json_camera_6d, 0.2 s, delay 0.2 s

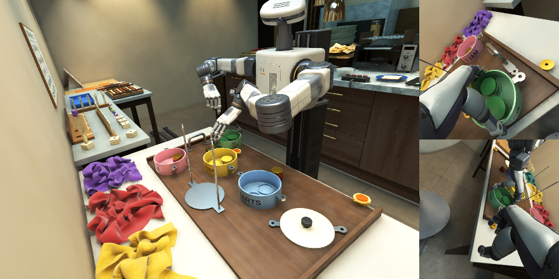R 36 -157 1192, 10 89 45, 31 40 -86, 34, tips 15 13 124, 15 81 126, 6 43 74, -10 40 66, -21 39 60. L 76 -13 1003, 10 89 43, 92 -26 31, 96, tips 16 22 118, 21 -115 119, 4 -115 121, -13 -111 119, -29 -106 101. Base. Camera 488, -10 -90 -43
{"right": {"position": [0.036, -0.157, 1.192], "rotation": [0.947, -0.221, 0.234, 0.307, 0.399, -0.864], "gripper": 0.034, "thumb": [0.015, 0.013, 0.124], "index": [0.015, 0.081, 0.126], "middle": [0.006, 0.043, 0.074], "ring": [-0.010, 0.040, 0.066], "little": [-0.021, 0.039, 0.060]}, "left": {"position": [0.076, -0.013, 1.003], "rotation": [-0.386, -0.367, 0.847, 0.917, -0.255, 0.307], "gripper": 0.096, "thumb": [0.016, 0.022, 0.118], "index": [0.021, -0.115, 0.119], "middle": [0.004, -0.115, 0.121], "ring": [-0.013, -0.111, 0.119], "little": [-0.029, -0.106, 0.101]}, "base": [0.000, 0.000, 0.000]}

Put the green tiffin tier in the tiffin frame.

{"right": {"position": [0.036, -0.157, 1.192], "rotation": [0.947, -0.221, 0.234, 0.306, 0.399, -0.864], "gripper": 0.035, "thumb": [0.014, 0.012, 0.124], "index": [0.015, 0.081, 0.126], "middle": [0.006, 0.043, 0.074], "ring": [-0.010, 0.040, 0.066], "little": [-0.021, 0.039, 0.060]}, "left": {"position": [0.068, -0.071, 0.970], "rotation": [-0.377, -0.369, 0.849, 0.920, -0.251, 0.300], "gripper": 0.096, "thumb": [0.013, 0.008, 0.122], "index": [0.021, -0.104, 0.123], "middle": [0.005, -0.106, 0.123], "ring": [-0.013, -0.108, 0.120], "little": [-0.029, -0.106, 0.101]}, "base": [0.000, 0.000, 0.000]}
